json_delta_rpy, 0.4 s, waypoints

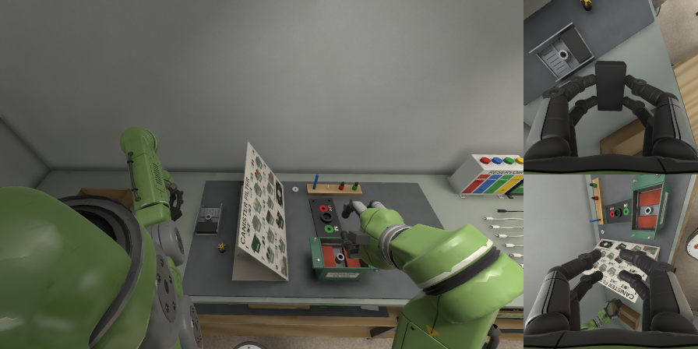R 408 -22 1212, 57 30 -77, -71 -29 -64, 25, tips 18 -20 147, 18 20 146, -18 20 147, -18 -20 147. L 345 519 985, -15 -14 -98, -98 11 14, 36, tips 18 25 146, 18 -27 146, -18 -27 146, -18 26 146. Base. Camera 103 38 1638, 60 31 -74, 46 -89 0

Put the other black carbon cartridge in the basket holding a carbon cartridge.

{"right": {"position": {"x": -0.2, "y": -0.4, "z": 0.1}, "index": {"index_x": 0.0, "index_y": -0.1, "index_z": 0.0}, "middle": {"middle_x": 0.0, "middle_y": 0.1, "middle_z": -0.1}, "ring": {"ring_x": 0.0, "ring_y": 0.2, "ring_z": 0.2}}, "left": {"position": {"x": -0.2, "y": -0.4, "z": 0.5}, "rotation": {"roll": 0.0, "pitch": -0.1, "yaw": 0.0}, "grip": 0.17, "thumb": {"thumb_x": 0.0, "thumb_y": -17.3, "thumb_z": -5.9}, "index": {"index_x": 0.0, "index_y": 26.1, "index_z": -9.4}, "middle": {"middle_x": 0.0, "middle_y": 25.0, "middle_z": -8.1}, "ring": {"ring_x": 0.0, "ring_y": -22.6, "ring_z": -7.8}}, "base": {"forward": 1.2, "left": -17.5, "turn_left": -10.5}}
